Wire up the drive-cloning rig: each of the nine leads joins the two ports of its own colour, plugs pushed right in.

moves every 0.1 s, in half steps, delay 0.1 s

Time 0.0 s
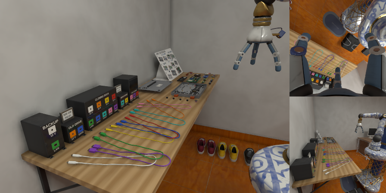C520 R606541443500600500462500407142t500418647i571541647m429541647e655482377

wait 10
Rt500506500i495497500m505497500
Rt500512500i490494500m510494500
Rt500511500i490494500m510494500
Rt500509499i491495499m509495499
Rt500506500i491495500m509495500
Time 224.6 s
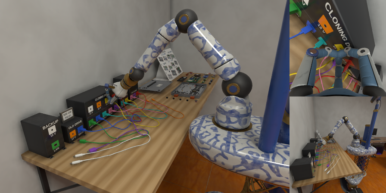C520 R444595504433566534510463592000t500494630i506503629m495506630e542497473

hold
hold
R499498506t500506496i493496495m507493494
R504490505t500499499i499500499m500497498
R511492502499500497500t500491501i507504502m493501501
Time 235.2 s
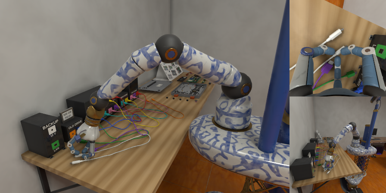C520 R427623418461591488431480569017t500483633i515508632m485508632e517518422

Rt500503500i498499501m502499501
Rt500505500i496498501m504498501
Rt500505500
Rt500504500i496497500m504497500
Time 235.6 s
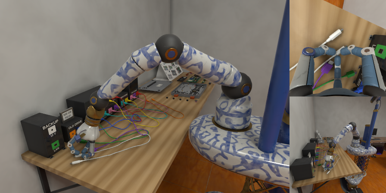C520 R427623417461591488431480569013t500487633i514508633m487507633e517518422

Rt500500499i498499499m502499499
Rt500502498i496498497m504498497
Rt500503497i496498497m505497496
R500502504
R498496503t500503499i498499500
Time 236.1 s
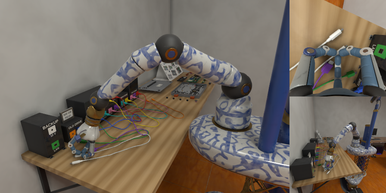C520 R427623418461591488431480569007t500489632i510506630m490506632e517518422

R498488503
R501482503i501500501m502497498
R501476503i500500501m501497499
R499472502t500501499
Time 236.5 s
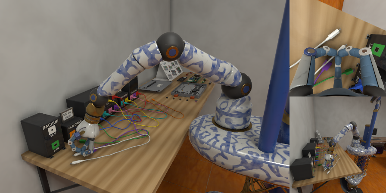C520 R427619418461591488431480569005t500489632i509505630m491506632e518517422

R499474502
R500478504m501498499
R500488504
R501498503t500502499i499499499
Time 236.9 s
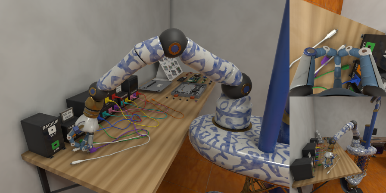C520 R427613418461591488431480569005t500489632i509505631m491506632e520514421

Rm502498499
Rt500503499i498499499
Rm502497498
Ri500500501m502498499
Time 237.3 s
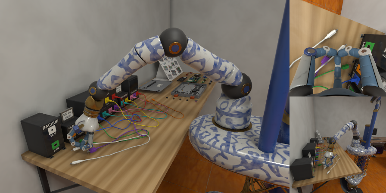C520 R427613418461591488431480569004t500489632i508505630m491506633e521513421

Ri500500501m502497498
Ri500499500
Ri500500499
R500500504
